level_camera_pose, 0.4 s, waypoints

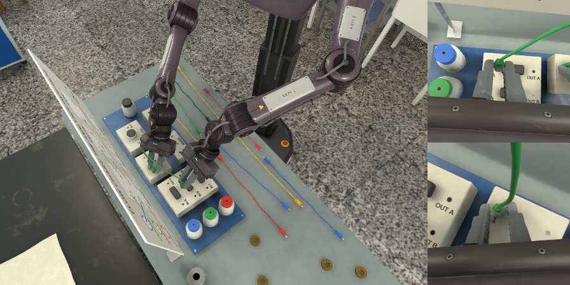R -200 972 493, -23 83 -51, -92 0 40, 21. L -81 868 391, -50 78 -37, -59 0 80, 12. Base. Camera 1046, 1 85 52, 100 -1 0
R450743373477583449408500540021 L480717348450578463441500580012 B500500500

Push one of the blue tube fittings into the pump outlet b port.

R453731381 L473720354450578463441500580000
